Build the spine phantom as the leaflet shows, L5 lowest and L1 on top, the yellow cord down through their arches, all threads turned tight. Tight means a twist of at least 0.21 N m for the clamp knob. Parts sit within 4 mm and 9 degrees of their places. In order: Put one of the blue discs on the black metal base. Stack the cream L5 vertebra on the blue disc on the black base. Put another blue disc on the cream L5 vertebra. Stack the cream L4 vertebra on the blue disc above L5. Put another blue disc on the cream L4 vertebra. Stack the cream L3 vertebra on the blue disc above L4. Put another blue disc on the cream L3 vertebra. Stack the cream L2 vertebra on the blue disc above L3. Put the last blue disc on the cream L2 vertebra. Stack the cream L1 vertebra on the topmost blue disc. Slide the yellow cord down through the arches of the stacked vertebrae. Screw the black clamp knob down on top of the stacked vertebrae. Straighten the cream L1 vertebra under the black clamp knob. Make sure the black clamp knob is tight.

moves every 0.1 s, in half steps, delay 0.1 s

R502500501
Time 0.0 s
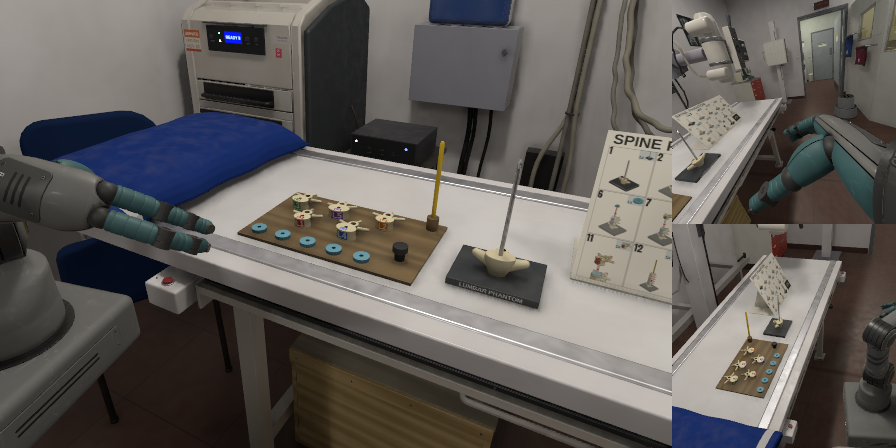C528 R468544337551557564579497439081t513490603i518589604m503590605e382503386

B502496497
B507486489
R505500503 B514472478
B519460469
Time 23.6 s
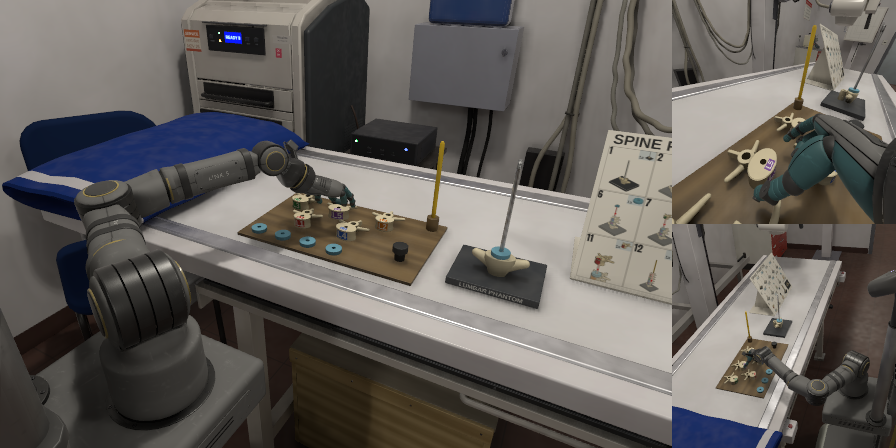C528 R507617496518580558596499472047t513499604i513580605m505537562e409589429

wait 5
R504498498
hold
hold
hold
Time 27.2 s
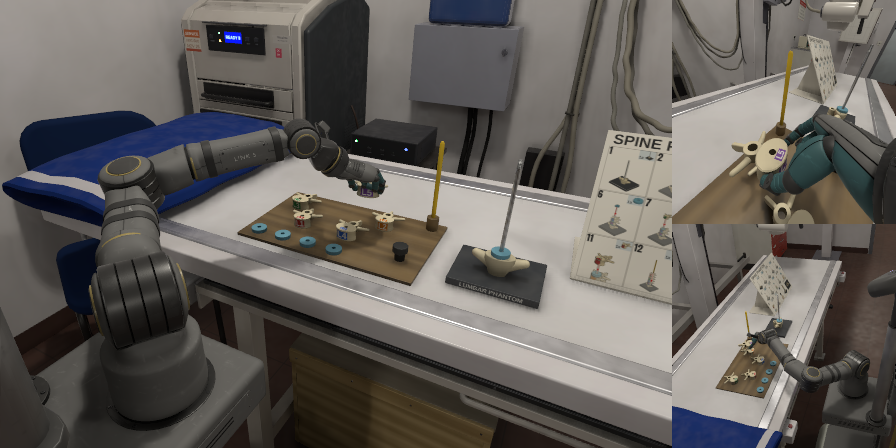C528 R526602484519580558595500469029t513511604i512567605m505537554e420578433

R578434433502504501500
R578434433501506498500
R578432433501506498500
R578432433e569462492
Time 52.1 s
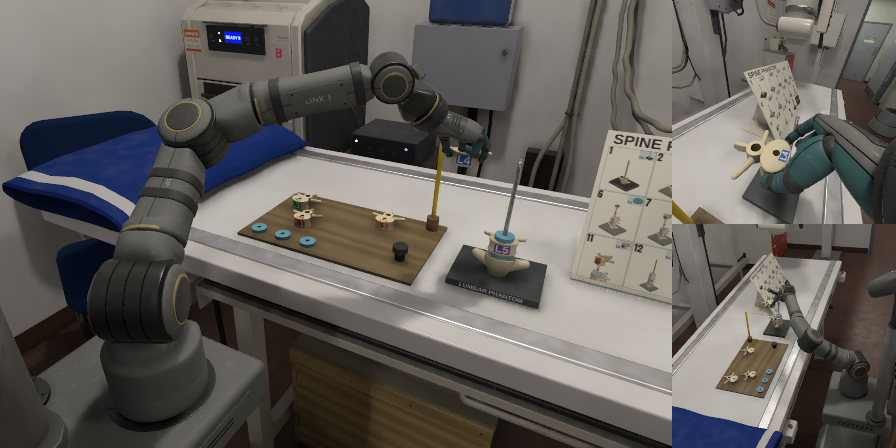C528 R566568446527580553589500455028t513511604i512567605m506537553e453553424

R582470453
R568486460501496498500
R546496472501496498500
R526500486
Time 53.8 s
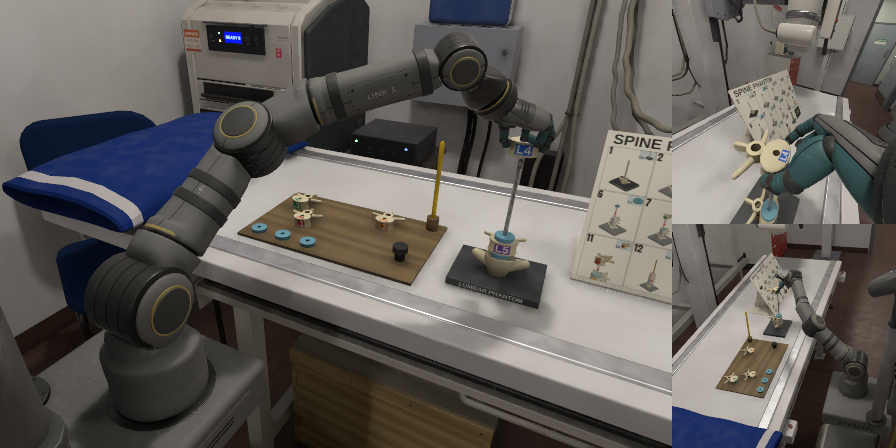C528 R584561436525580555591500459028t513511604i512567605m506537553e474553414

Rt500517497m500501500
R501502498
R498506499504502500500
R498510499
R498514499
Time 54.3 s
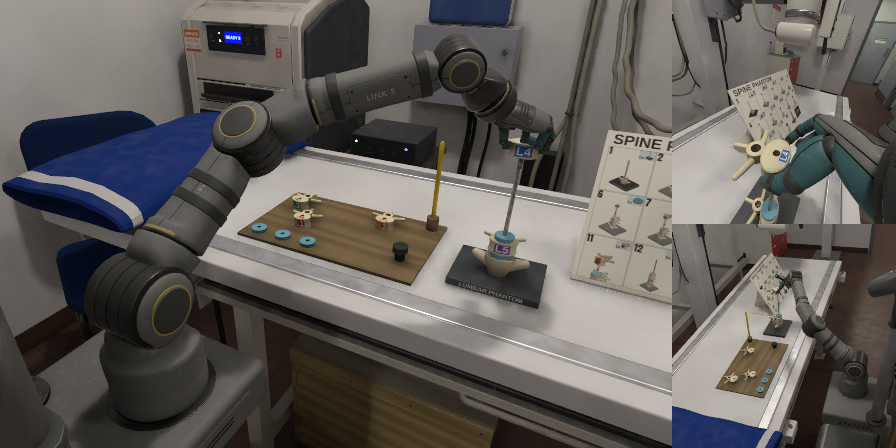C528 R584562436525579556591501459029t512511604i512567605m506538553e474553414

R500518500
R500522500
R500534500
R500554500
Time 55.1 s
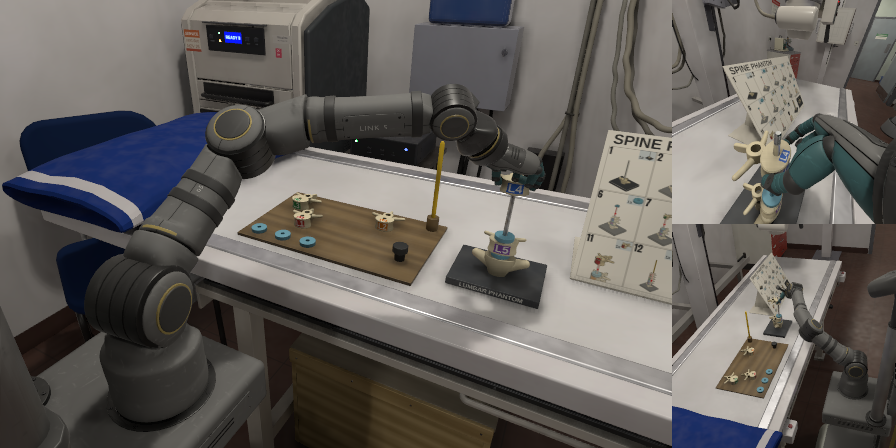C528 R584581436525578557591501459029t512511604i512567605m506538553e470555419

R500594500
R500576500
R500552500
R499530497
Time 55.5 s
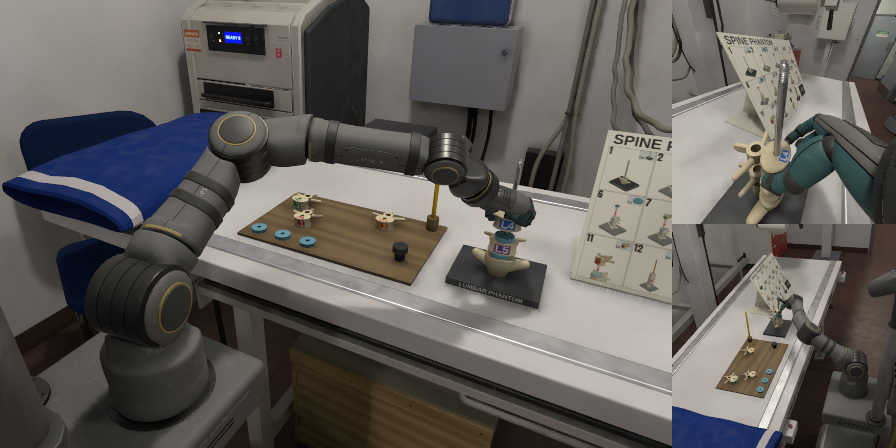C528 R584598436525578557591501459029t512511604i512567605m506538553e469558421

R501514498
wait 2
R500500500
hold
Rt501513498i501487498
Rt500504500i500495500
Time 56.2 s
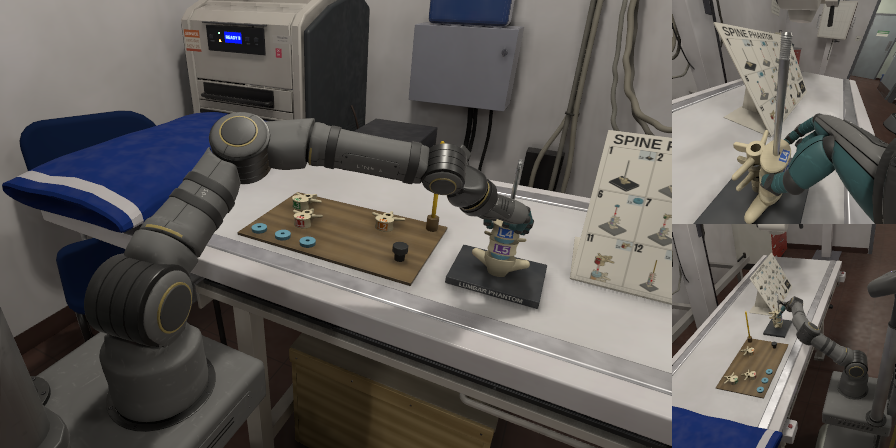C528 R584600435525579557591501459029t512511604i512567605m506538553e469559422

Rt500499500i500501500
Rt500499500i500501500
Rt500499500i500502500
Rt500498500i500502500
Rt500494500i500505500m500500501
Rt500492500i500508500m500499504
Rm500500505
Rm500500505
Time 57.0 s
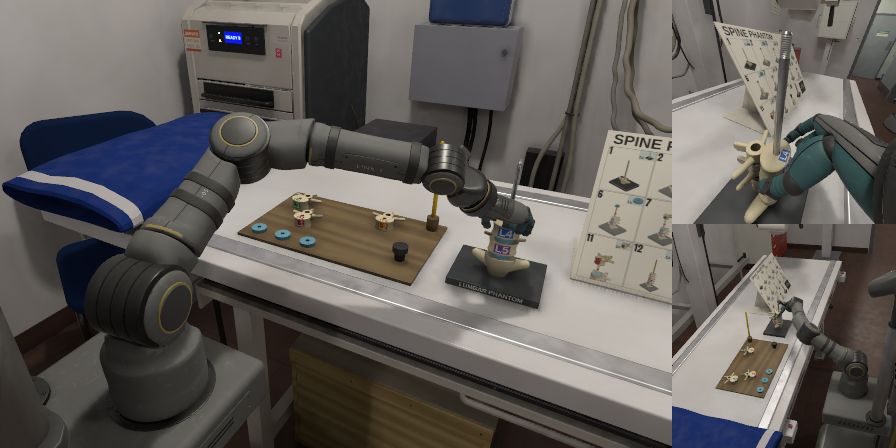C528 R584600435525579557591501459039t512504604i512574606m506538554e469559422

R499500497t501499500i501501500m500500505
R496496488
R487492475m500499503
R474488459
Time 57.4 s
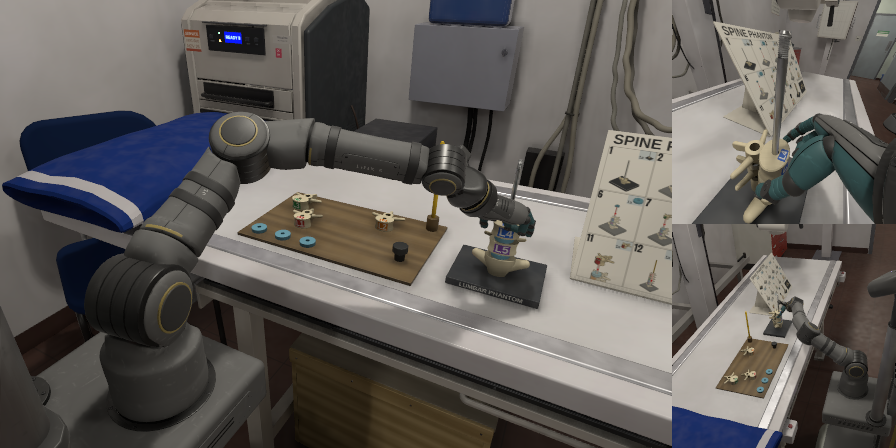C528 R584600435525579557591501459044t513501604i513578606m506537560e469558422

R458486450e466464490
R438494470500498500500e447464494
R420504499497494501500e430466498
R403516529497492501500e415472500
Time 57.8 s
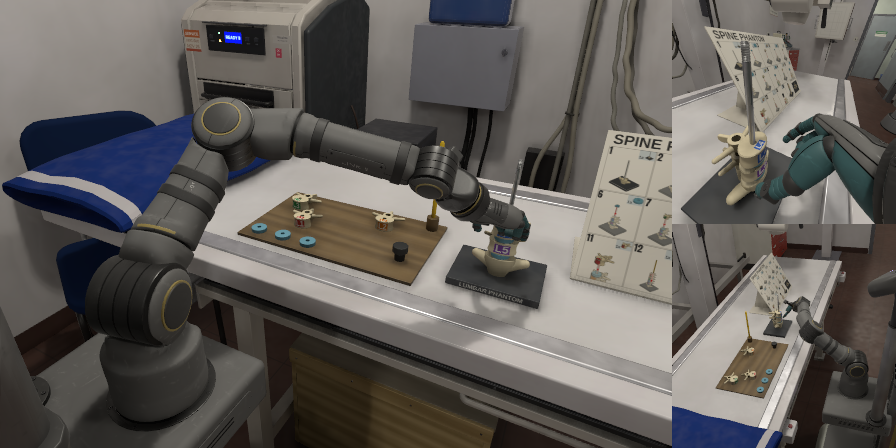C528 R576598427525578557591501459044t513501604i513578606m506537562e463552420

R394520544496492502500e405476501
R388522552496492502500e400484498
R387522554496490502500e399490495
R387522554497490501500e398498492
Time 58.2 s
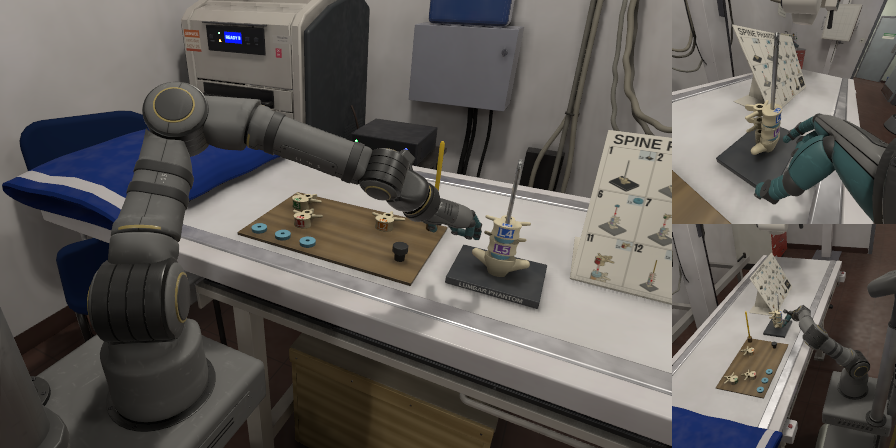C528 R557602434522580556593500463044t513501604i513578606m506537562e445547420

R387522554497492501500e398506489
R387522554497492501500e397514487
R387522554496492502500e399524483
R387522554496490502500e400532479
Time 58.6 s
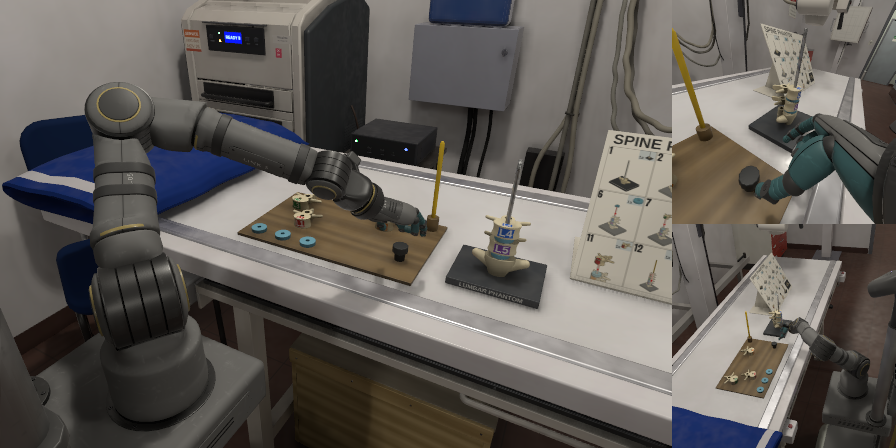C528 R535606444519581556595499469044t513501604i513578606m506537562e426548417

R387522554498490503500e402542475
R388524552499490502500
R390524551497492501500
R393528553496490502500
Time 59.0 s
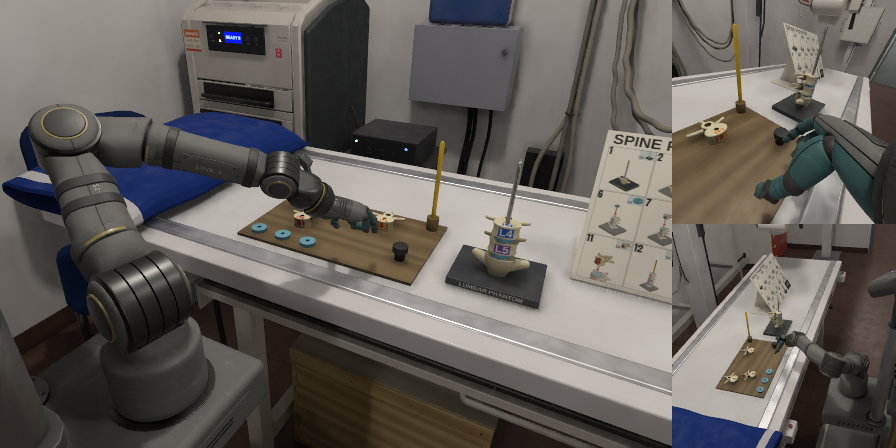C528 R513610454515582556597500474044t513501604i513578606m506537562e406555413

R401532551496490502500
R424536542496492502500
R449536532
R474528519499496502500
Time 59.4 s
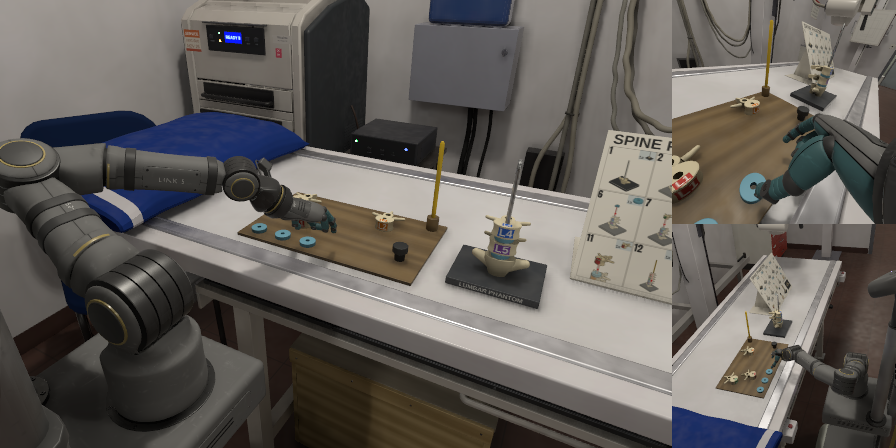C528 R494616463512583555598499480044t513501604i513578606m506537562e393565406

R492518509e496510502
Re501504503
hold
hold
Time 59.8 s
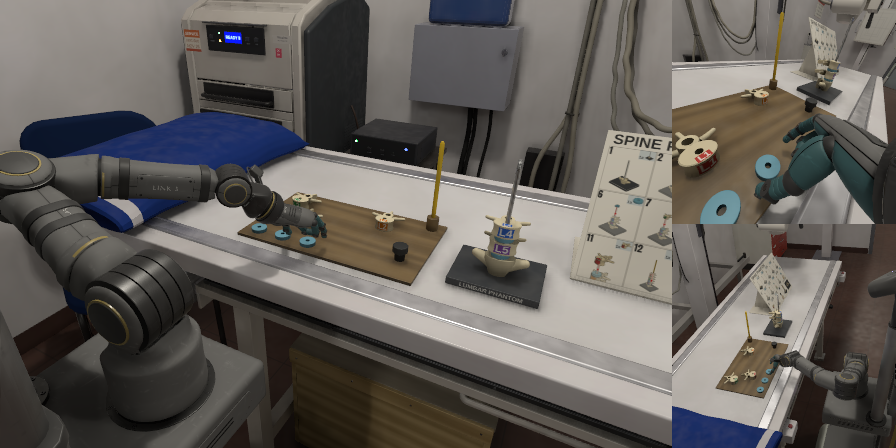C528 R490620466510583554598500482044t513501604i513578606m506537562e391568406

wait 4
R503500499
hold
hold
R503508502t500505500i500496500
R505516508
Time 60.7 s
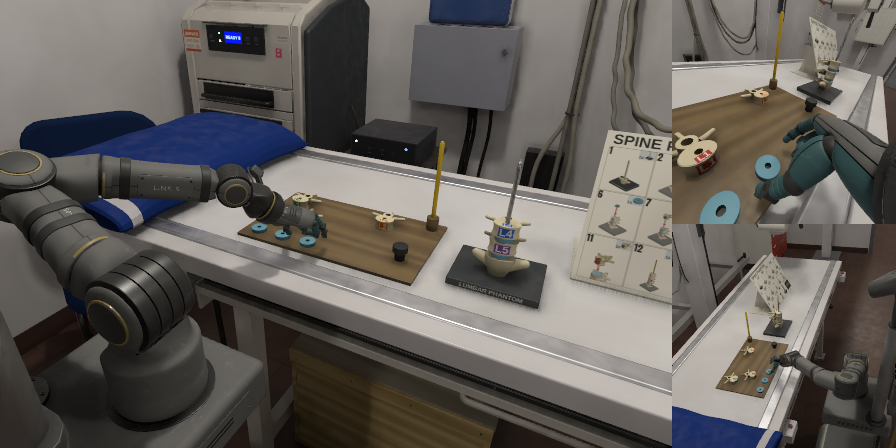C528 R490620465510583554598500482043t513501604i513578606m506537562e392568406

R505524510t500505500i500496500
R502526511t500501500i499500500
R502518508t500505500i500495500
R502510504t500501500i500499500
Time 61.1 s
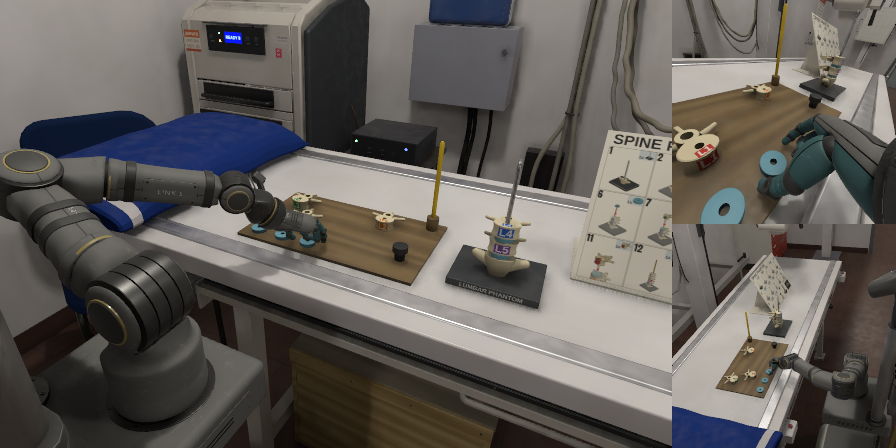C528 R491625467510583554598500482037t513506604i513574606m506537562e393568408

R503504502t500503500i500497500
Rt500499500i500500499
hold
Ri500501500
hold
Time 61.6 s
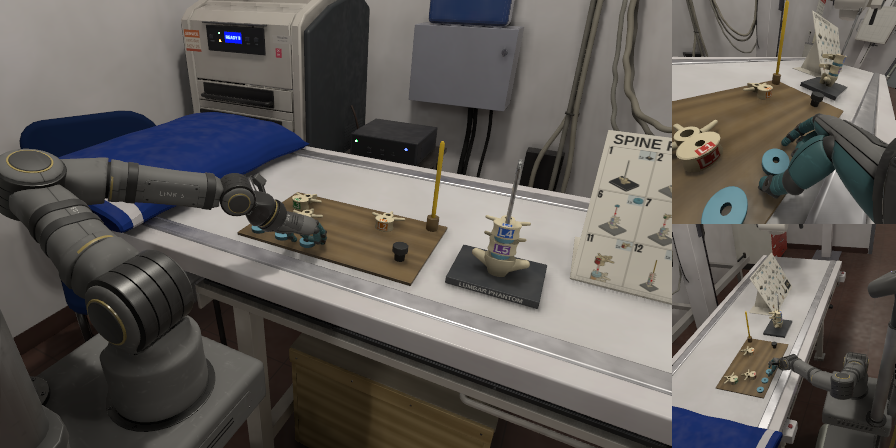C528 R491626468510583554598500482034t513507604i513572605m506537562e393569409

Rt500506500i500493500
R500500500500502500500t500511500i500488500
Rt500512500i500488500
Rt500511500i500489500
Rt500503500i500499500
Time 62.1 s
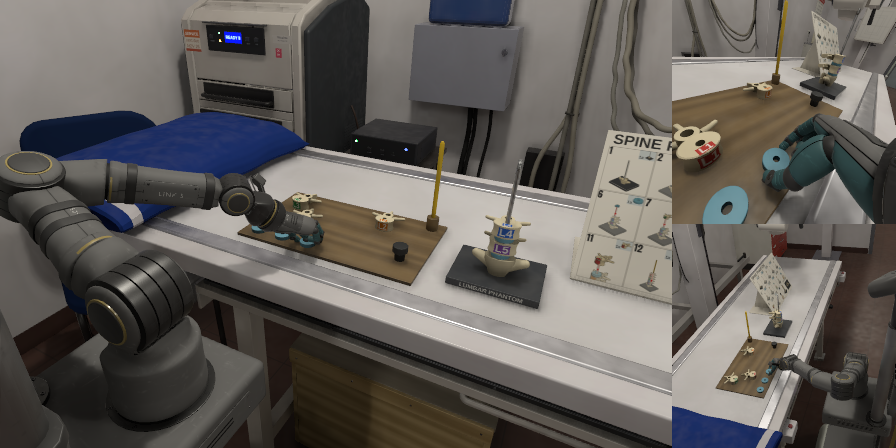C528 R491626468511583554598500481020t513517605i513562605m506537562e393569409

Rt500502499i501495499
Rt501508498i502490498m500500497
Rt501512497i502486496
R503488499i501488497
R507474497t501514497i501486497m500500497
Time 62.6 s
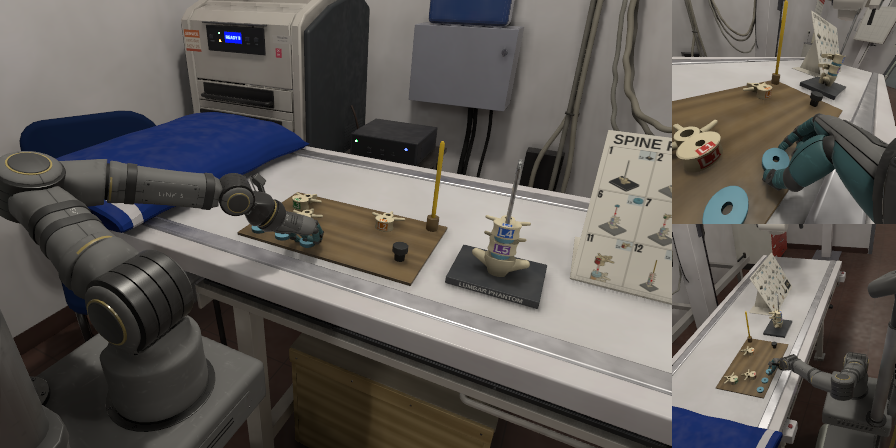C528 R491626468511583554598500481019t513517604i513560605m506537560e393570409

R523456491500502500500
R545442486500504500500m500500497
R569434478500506500500m500500497
R585432471500508500500
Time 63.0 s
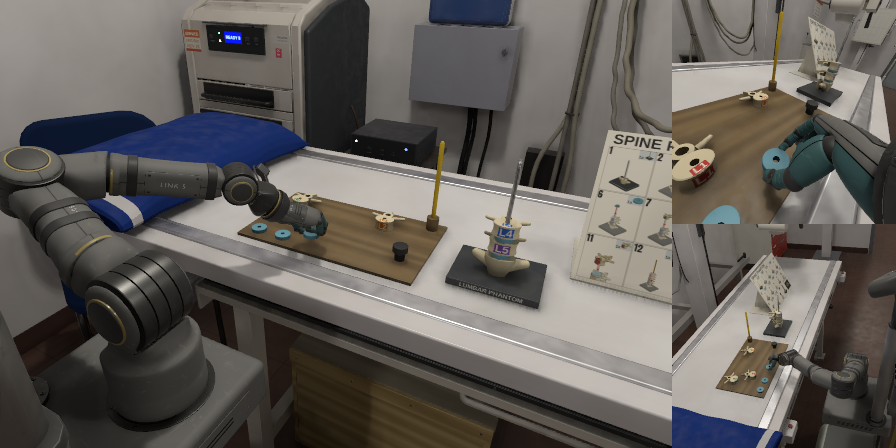C528 R494619466511583554598500480019t513517604i513559605m506537557e394567409

R594434468500508500500e557466537
R597436467500510500500m500501498
R597436467500510500500
R597434467501510498500
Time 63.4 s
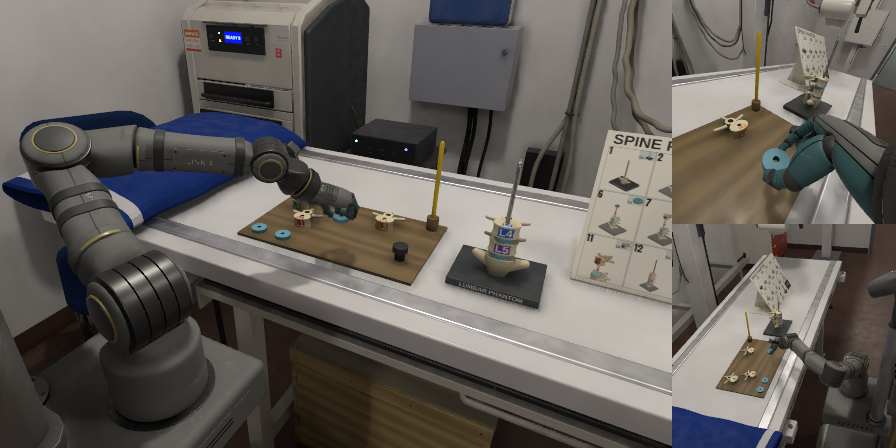C528 R511606461514584553597500475019t513517604i513559605m506537554e405560416

R598434465501508498500
R597436467500508500500
R597436467500510500500
R595436466501510498500
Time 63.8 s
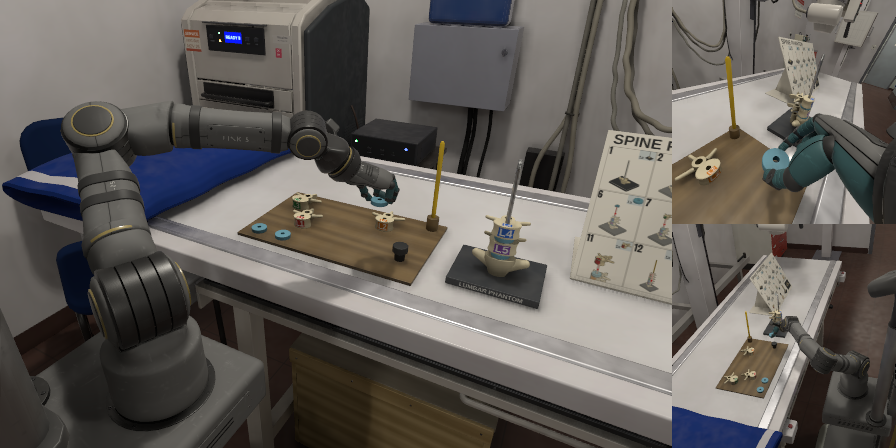C528 R530594454517584552595500469019t513517604i513559605m506538553e419554420

R595436466501510498500e584488513
R594434468501510498500e589492509
R596434469500510500500e592496504
R597434467500508500500e596496497
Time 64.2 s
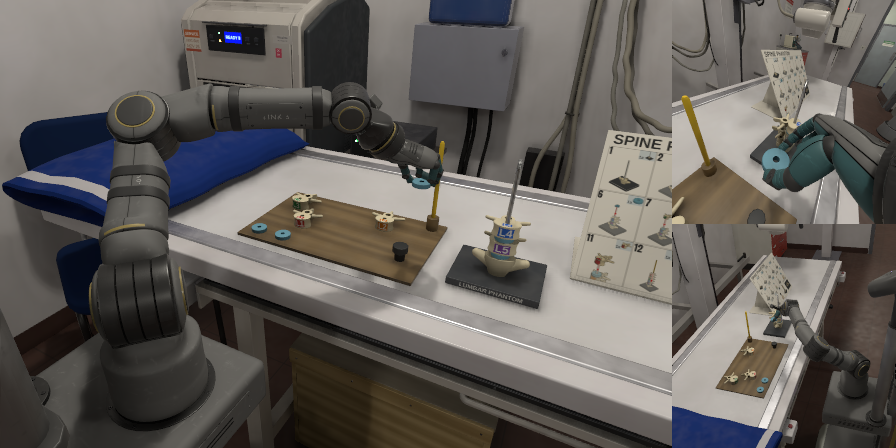C528 R548581448521583551593500463019t513517604i513559605m506538553e436551423

R597436467501508498500
R595438466501510498500
R594444468501510498500
R591454468501508498500
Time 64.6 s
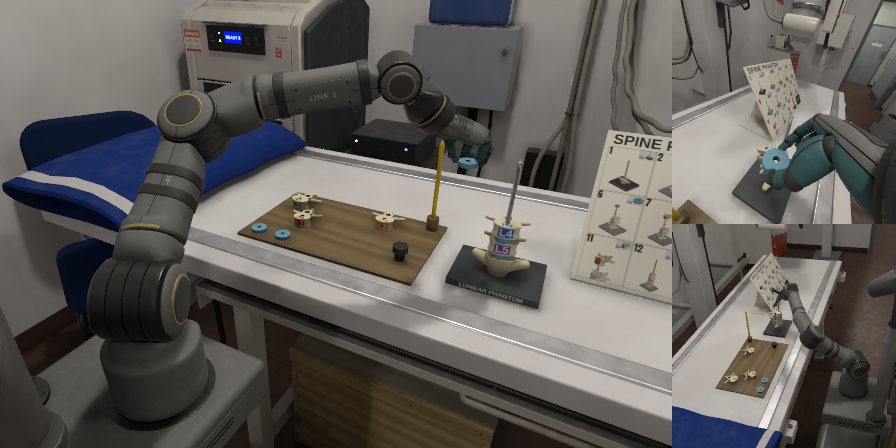C528 R566569442523583550590500457019t513517604i513559605m506538553e455551422

R579472472501506498500
R562488478501506498500
R537496486
R520498494
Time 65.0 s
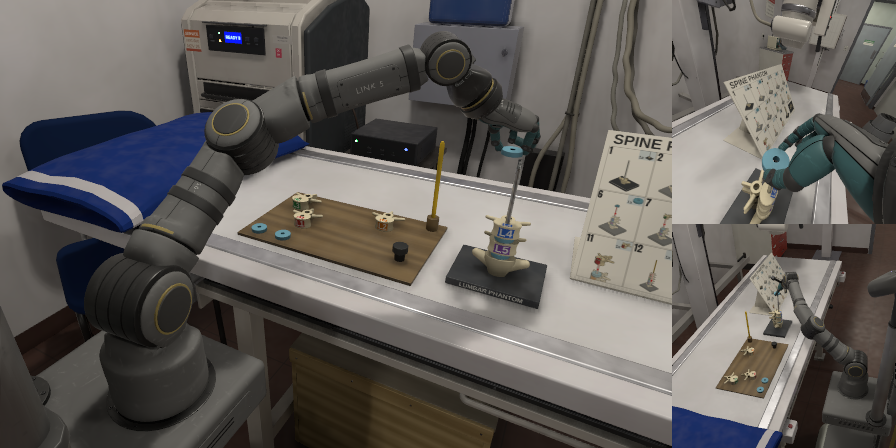C528 R582563437526583549588500453019t513517604i513559605m506538553e472553416

hold
R503500499
hold
hold
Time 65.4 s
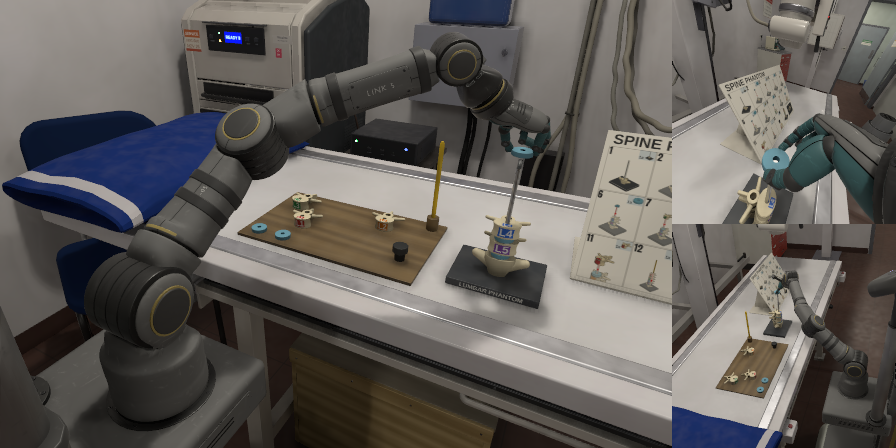C528 R584563436527583549588500452019t513517604i513559605m506538553e475554414

hold
hold
hold
R497500501
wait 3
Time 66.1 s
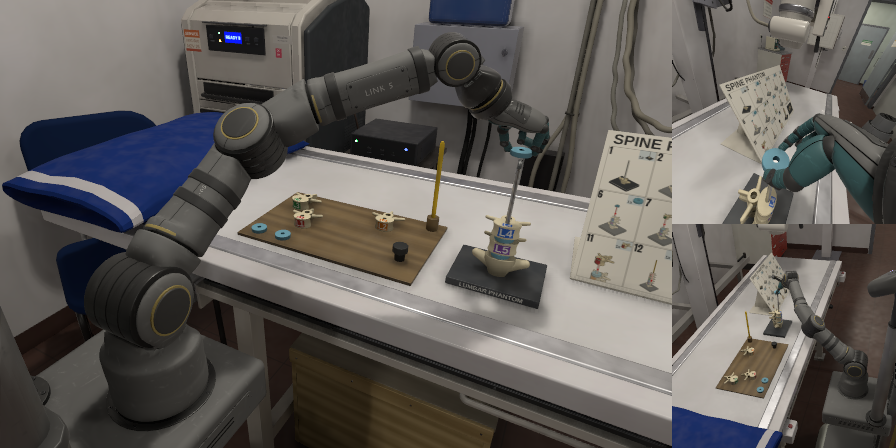C528 R584563436527583549588500452019t513517604i513559605m506538553e474553415

R503506499
R504512498497500501500
R504516498
R501518498
R500526500
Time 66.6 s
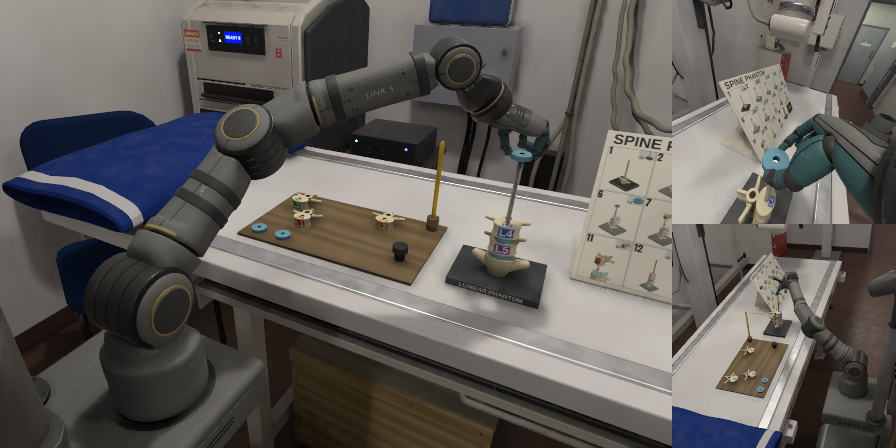C528 R584565436527584548588499452019t513517604i513559605m506538553e474554415

R500538500e489512517
R500560500
R500580500
R500596500
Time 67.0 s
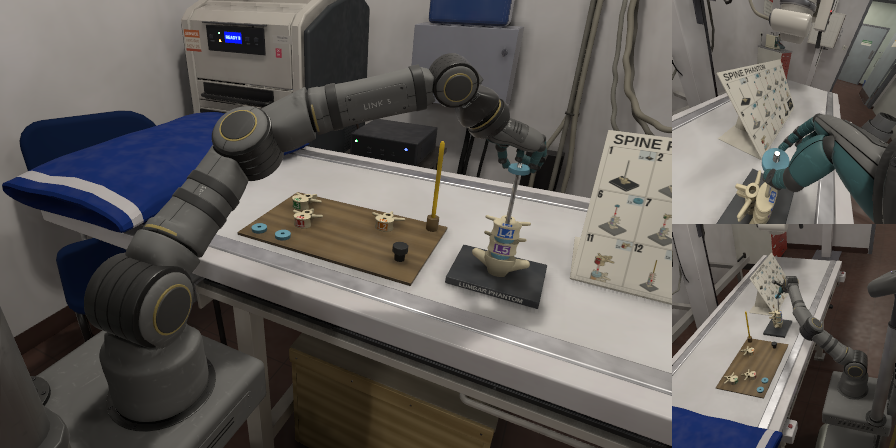C528 R584572436527584548588499453019t513517604i513559605m506538553e472556418

R500598500
R500586500e490520520
R500566500
R500540500
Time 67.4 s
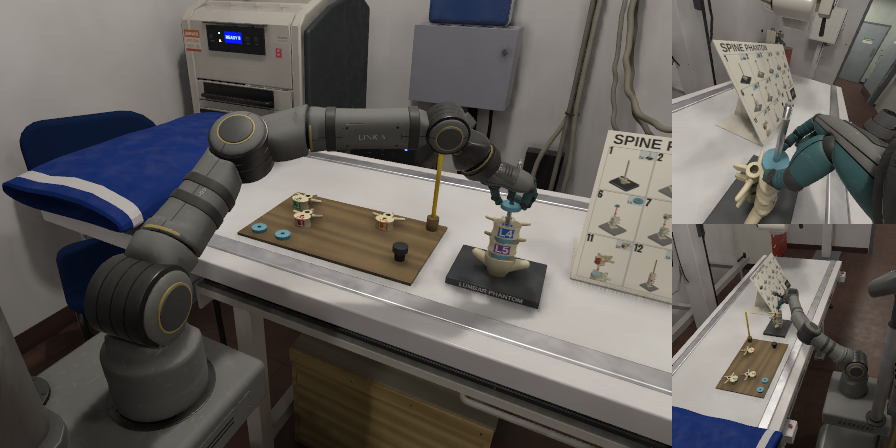C528 R584590436527584548588499453019t513517604i513559605m506538553e469559422

R500522500
hold
hold
hold
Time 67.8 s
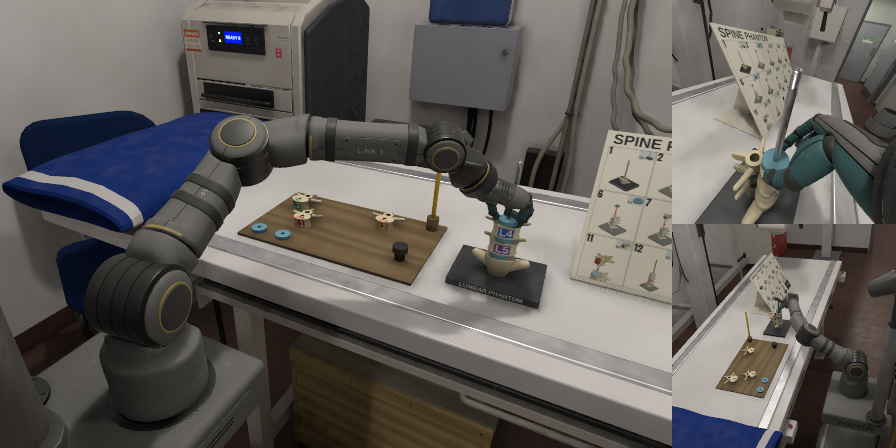C528 R584595436527584548588499452020t513516604i513560606m506538553e469560423

Rt500507499i501493499
Rt500499500i500499500
Ri500501500
Rt500498500i500501500
Rt500498500i500502500
Rt500498500i500503500
Rt500492500i500511500m500499503
Rt500487500i500518499m500499506
Rt500490500i500513499m500499506
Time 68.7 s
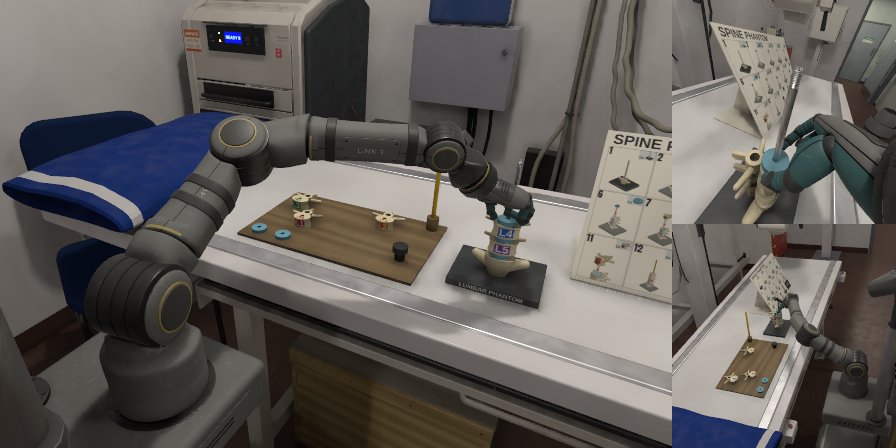C528 R584596436527584548588499452026t513512604i513565606m506537554e469560423

Ri500506500m500500505
Rm500500504
hold
R497498493
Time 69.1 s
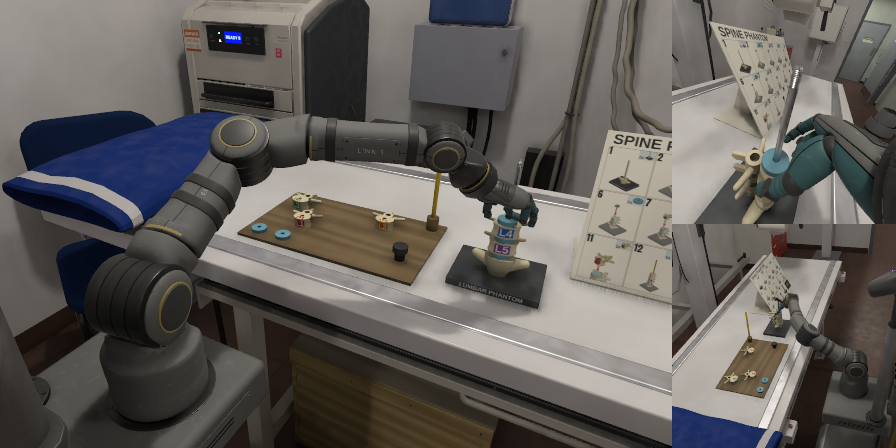C528 R584596436527584548588499452042t513502604i513577605m506537561e469560423

R492496483
R482490469
R468486453
R454488464
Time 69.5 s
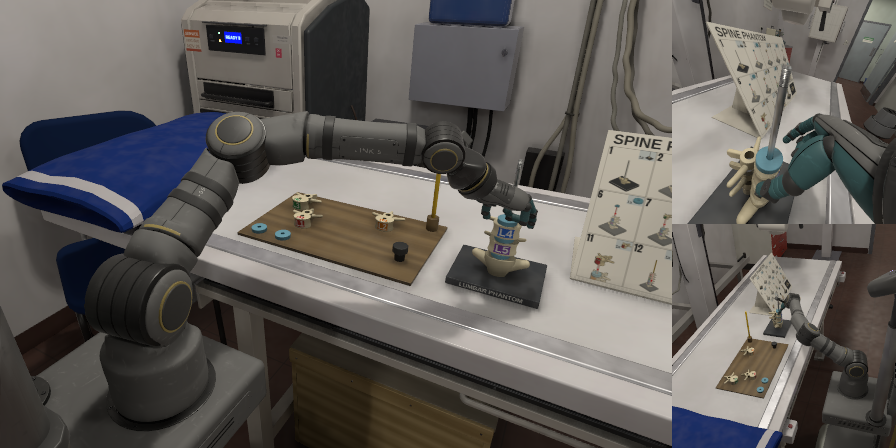C528 R583595433527584548588499452042t513502604i513577606m506536562e467558422

R442496491500502500500e441480507
R430506529501504498500e427498522
R419512560501504498500
R411516576500504500500
